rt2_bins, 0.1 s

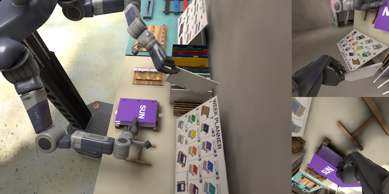R 488 -146 91, -17 98 -11, 3 -11 -99, 0, tips 15 40 123, 24 52 125, 6 52 125, -10 43 56, -22 42 51. L 642 18 345, 85 16 -50, -17 98 1, 0, tips 13 -38 125, 27 -49 124, 5 -55 126, -11 -43 56, -22 -42 51. Base. Camera 694 -528 956, -19 52 -84, 96 28 -5

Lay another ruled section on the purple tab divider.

0 127 128 124 120 127 128 255 127 121 132 129 132 129 129 132 130 128 128 128 128 128 128 124 128 128 135 126 126 254 129 128 127 128 128 128 128 127 128 128 128 128 128 128 128 128 128 128
